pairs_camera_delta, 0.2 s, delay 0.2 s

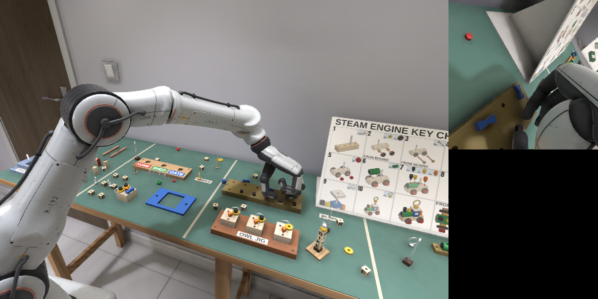R 189 169 786, -3 98 18, 100 4 -3, 9, tips 24 45 155, 25 89 157, 9 61 105, -14 57 94, -31 56 84. Camera 530, 2 -89 -45

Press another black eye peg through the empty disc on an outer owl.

position x=+0 y=+5 z=+3 thumb thumb_x=+0 thumb_y=+1 thumb_z=+0 index index_x=+0 index_y=+0 index_z=+0 middle middle_x=+0 middle_y=+0 middle_z=+0 ring ring_x=+0 ring_y=+0 ring_z=+0 little little_x=+0 little_y=+0 little_z=+0
